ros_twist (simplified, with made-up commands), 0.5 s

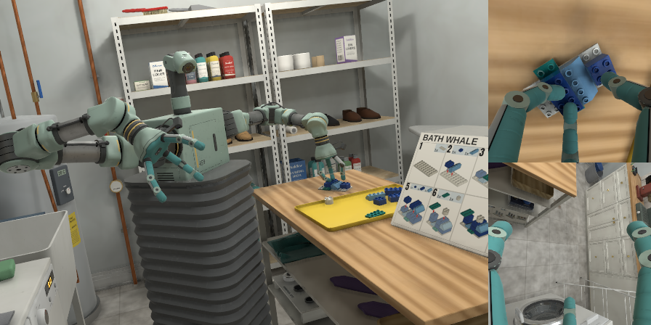R 335 -432 306, 78 1 -62, 28 -90 34, 142, tips 0 -82 147, 71 41 147, -71 41 147. L 366 479 45, 18 -3 -98, 96 -21 18, 38, tips 0 51 147, 14 -7 144, -13 -6 144. Base. Camera 942 -1198 501, -50 85 -19, 87 48 -13

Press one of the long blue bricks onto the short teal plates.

right_twist: {linear: {x: 0.003, y: 0.000, z: -0.001}, angular: {x: 0.00, y: 0.00, z: 0.00}}
right_gripper: {position: 0.142}
right_thumb: {thumb_x: 0.000, thumb_y: 0.000, thumb_z: 0.000}
right_index: {index_x: 0.000, index_y: 0.000, index_z: 0.000}
right_middle: {middle_x: 0.000, middle_y: 0.000, middle_z: 0.000}
left_twist: {linear: {x: 0.000, y: 0.001, z: 0.067}, angular: {x: -0.01, y: 0.01, z: 0.00}}
left_gripper: {position: 0.043}
left_thumb: {thumb_x: 0.000, thumb_y: 0.000, thumb_z: 0.000}
left_index: {index_x: 0.006, index_y: 0.003, index_z: 0.002}
left_middle: {middle_x: 0.006, middle_y: 0.005, middle_z: -0.002}
cmd_vel: {linear: {x: 0.000, y: 0.000}, angular: {z: 0.000}}
